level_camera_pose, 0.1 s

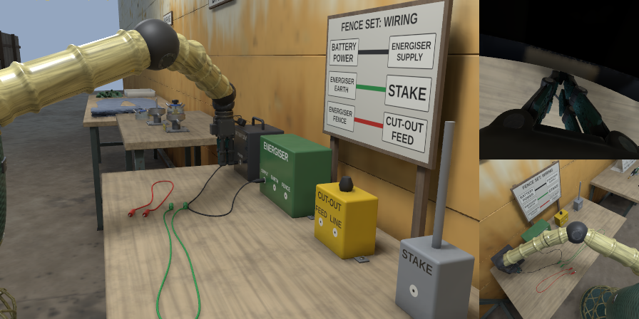R -48 352 1481, 3 100 0, 28 -1 -96, 12. Base. Camera 1235, 0 23 97, 100 0 0
R488588620503600500528499404012 B500500500

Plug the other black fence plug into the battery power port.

R489588620503600500528499404000
